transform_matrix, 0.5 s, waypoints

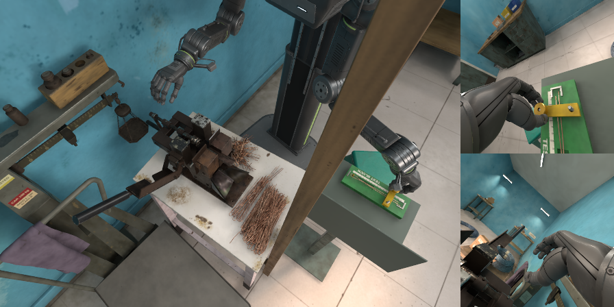R 537 -83 285, 64 18 -75, 72 20 67, 35, tips 12 15 105, 18 63 106, 3 63 105, -10 64 102, -23 65 92. L 152 562 80, 7 -8 -99, 63 -77 11, 19, tips 12 -23 104, 20 -54 105, 5 -55 105, -8 -34 51, -18 -33 46. Base. Camera 771 460 925, -33 -38 -87, -73 69 -2
right matrix: -0.263 0.719 0.643 0.537 0.965 0.196 0.176 -0.083 0.001 0.667 -0.745 0.285; gripper: 0.035; thumb: 0.012 0.015 0.105; index: 0.018 0.063 0.106; middle: 0.003 0.063 0.105; ring: -0.010 0.064 0.102; little: -0.023 0.065 0.092
left matrix: 0.776 0.627 0.069 0.152 0.631 -0.771 -0.082 0.562 0.002 0.107 -0.994 0.080; gripper: 0.019; thumb: 0.012 -0.023 0.104; index: 0.020 -0.054 0.105; middle: 0.005 -0.055 0.105; ring: -0.008 -0.034 0.051; little: -0.018 -0.033 0.046
base: 0.000 0.000 0.000

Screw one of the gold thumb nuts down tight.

right matrix: -0.263 0.718 0.644 0.536 0.965 0.195 0.177 -0.083 0.001 0.668 -0.744 0.286; gripper: 0.036; thumb: 0.012 0.015 0.104; index: 0.018 0.064 0.105; ring: -0.010 0.063 0.102
left matrix: 0.909 -0.415 -0.040 0.152 -0.417 -0.904 -0.098 0.562 0.005 0.105 -0.994 0.079; gripper: 0.004; thumb: 0.013 -0.041 0.099; index: 0.019 -0.048 0.103; middle: 0.005 -0.046 0.102; ring: -0.008 -0.035 0.048; little: -0.018 -0.034 0.043
